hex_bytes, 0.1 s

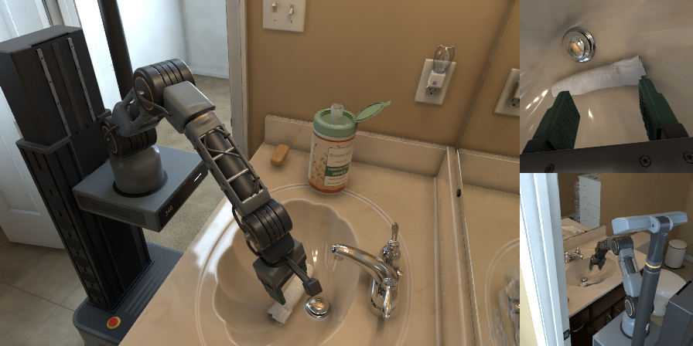R 61 637 474, 25 97 4, -66 21 -72, 64. Camera 1493, 0 59 81, 100 0 0

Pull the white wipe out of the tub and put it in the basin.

7D27EE6E48008087FD2B3
